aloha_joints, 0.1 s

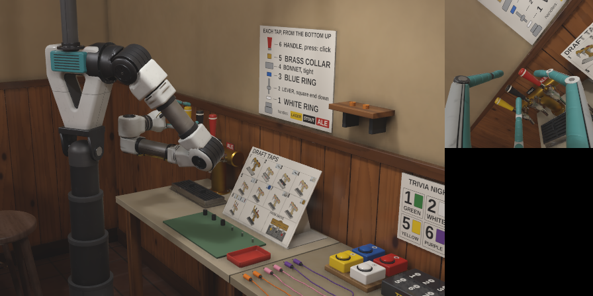R joints 22 36 -81 126 -62 -104 -98, 476 -161 396, 94 -35 -3, -7 -9 -99, 79, tips 0 -46 199, 40 23 199, -40 23 199. Torso joints 528. Base. Camera -1595 -1310 882, 87 42 -25, 43 -90 0
[0.383, 0.636, -1.421, 2.195, -1.084, -1.817, -1.716, 0.45, 0.000, -0.046, 0.199, 0.040, 0.023, 0.199, -0.040, 0.023, 0.199, 0.528, 0.000, 0.000, 0.000]

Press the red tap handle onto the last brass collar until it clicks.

done
